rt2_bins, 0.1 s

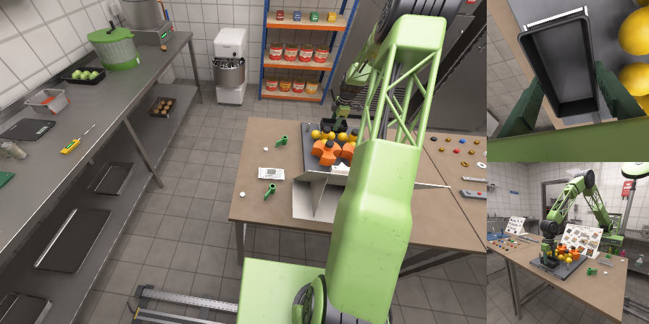R 933 -171 67, 0 0 -100, -100 0 0, 69. Base. Camera 16 205 772, 64 9 -77, 13 -99 0

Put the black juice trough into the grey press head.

0 128 128 125 128 128 128 99 128 128 128
